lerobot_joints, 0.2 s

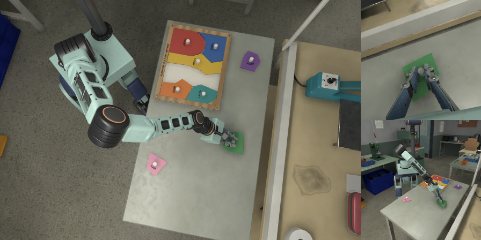R joints 13 63 46 108 34 -27 106, 617 292 48, 58 40 -72, 57 -82 1, 17. Torso joints 376. Camera 570 21 1164, -15 13 -98, 63 78 1
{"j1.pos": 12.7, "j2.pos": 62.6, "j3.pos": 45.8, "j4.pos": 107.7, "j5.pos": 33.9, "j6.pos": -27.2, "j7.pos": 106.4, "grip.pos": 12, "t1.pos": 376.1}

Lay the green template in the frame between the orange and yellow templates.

{"j1.pos": 16.1, "j2.pos": 58.5, "j3.pos": 47.9, "j4.pos": 113.0, "j5.pos": 32.0, "j6.pos": -23.8, "j7.pos": 105.1, "grip.pos": 0, "t1.pos": 376.1}
